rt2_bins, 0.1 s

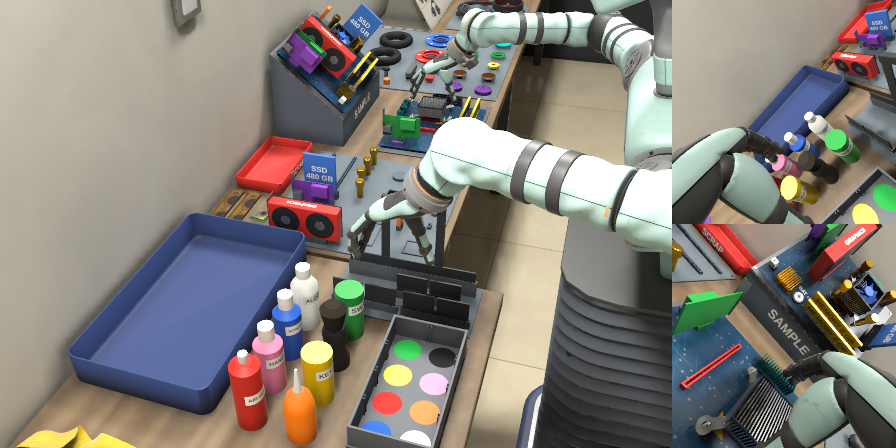R 562 -422 65, 0 -2 -100, 100 1 0, 81, tips 12 -10 103, 20 89 104, 6 89 105. L 424 407 234, -6 0 -100, -100 -1 6, 81, tips 13 10 103, 18 -89 104, 3 -90 105. Base. Camera 216 1151 841, 30 -76 -58, -94 -34 -4

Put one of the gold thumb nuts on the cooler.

0 128 128 131 128 128 128 5 128 132 128 128 124 128 128 126 128 128 128 128 128 128 128 0 128 128 128 128 128 128 128 128 128 128 128 128
